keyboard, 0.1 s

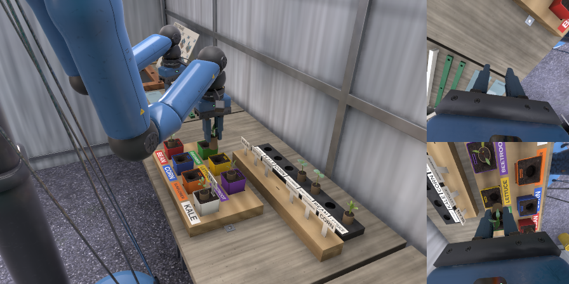R -6 455 820, 0 100 0, -92 0 -39, 24. L -150 455 1118, 0 100 0, -73 0 -68, 35. Base. Camera 1457, -1 50 86, 100 1 0

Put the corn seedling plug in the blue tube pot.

R> a21 f6 s2 x3
